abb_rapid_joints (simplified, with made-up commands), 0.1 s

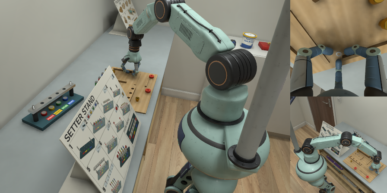R joints 49 66 62 5 49 2, 410 -495 11, 0 0 -100, 59 -81 0, 31, tips 0 -23 132, 20 11 132, -20 12 133. Torso joints 317. Base. Camera 172 728 688, 10 -83 -56, -98 -18 10
MoveAbsJ [49.3,66.2,62.3,4.5,48.6,1.6], v10, fine, tool0;
g_MoveTo 31.0;
Set_thumb [0.0,-23.5,132.4];
Set_index [20.5,11.4,132.2];
Set_middle [-20.3,11.9,132.7];
Set_torso [316.8];
Set_base [0.0,0.0,0.0];

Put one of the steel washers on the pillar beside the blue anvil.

MoveAbsJ [49.3,66.7,62.2,4.5,48.2,1.6], v40, fine, tool0;
g_MoveTo 30.6;
Set_thumb [0.0,-23.3,132.2];
Set_index [20.5,11.1,132.4];
Set_middle [-20.4,12.0,133.0];
Set_base [0.1,0.0,0.0];
